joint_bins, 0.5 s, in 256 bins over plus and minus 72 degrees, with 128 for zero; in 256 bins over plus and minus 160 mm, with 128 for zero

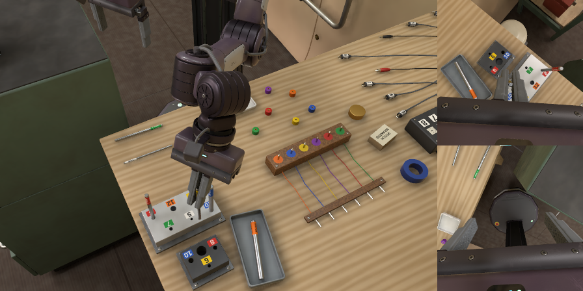R joints 146 0 -131 117 -31 35 -156, 376 7 214, 0 0 -100, 0 -100 0, 110. L joints 36 5 4 84 59 -95 -64, 643 345 160, 46 -1 -89, 0 -100 0, 5. Torso joints 781. Camera 916 528 784, -52 -26 -81, -46 89 1

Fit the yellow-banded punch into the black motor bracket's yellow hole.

128 128 128 128 128 128 128 255 152 123 157 90 105 152 125 0 128
